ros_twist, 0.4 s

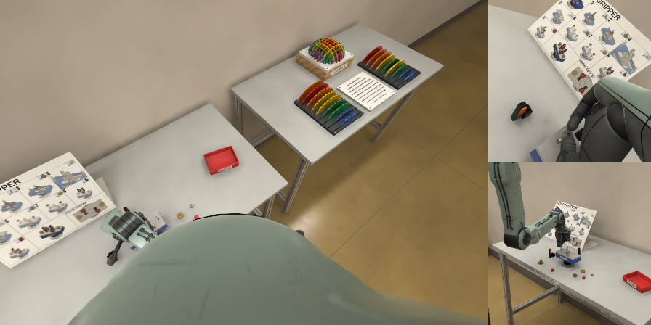R 395 396 105, 0 0 -100, 57 82 0, 3, tips 22 38 128, 24 68 131, 8 52 81, -13 50 72. Base. Camera 99 -10 988, 53 -8 -85, -15 -99 0

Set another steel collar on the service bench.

twist: {linear: {x: 0.061, y: 0.156, z: 0.069}, angular: {x: 0.00, y: 0.01, z: 0.45}}
gripper: {position: 0.000}
thumb: {thumb_x: 0.000, thumb_y: 0.000, thumb_z: 0.000}
index: {index_x: 0.000, index_y: 0.000, index_z: 0.000}
middle: {middle_x: 0.000, middle_y: 0.000, middle_z: 0.000}
ring: {ring_x: 0.000, ring_y: 0.000, ring_z: 0.000}
cmd_vel: {linear: {x: 0.000, y: 0.000}, angular: {z: 0.000}}
